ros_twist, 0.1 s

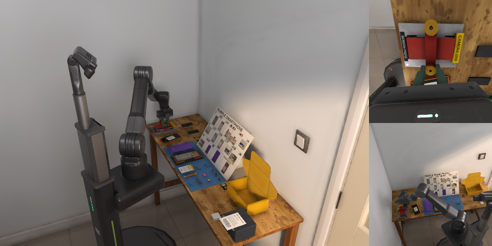R 550 362 61, 0 0 -100, 98 -22 0, 26. Base. Camera -642 -1240 1195, 57 66 -49, 75 -66 -1

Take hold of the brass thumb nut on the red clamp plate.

twist: {linear: {x: 0.000, y: 0.001, z: 0.004}, angular: {x: 0.01, y: -0.01, z: -1.06}}
gripper: {position: 0.041}
cmd_vel: {linear: {x: 0.000, y: 0.000}, angular: {z: 0.00}}
